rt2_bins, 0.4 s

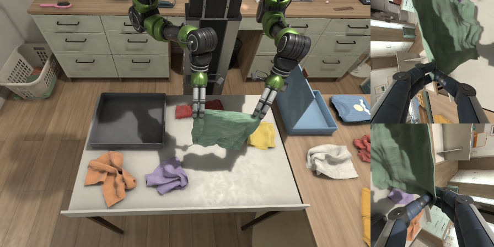R 402 -99 284, 85 -5 -53, 52 -4 85, 0, tips 0 -7 146, 12 4 147, -12 6 149. L 404 116 284, 72 -45 -53, -44 28 -85, 0, tips 0 6 146, 12 -3 147, -12 -4 147. Base. Camera 828 -177 868, -55 5 -83, 4 100 3

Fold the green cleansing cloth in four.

0 125 128 126 128 128 130 255 128 128 128 128 128 128 128 128 128 124 127 127 128 128 128 255 128 128 128 128 128 128 128 128 128 128 128 128
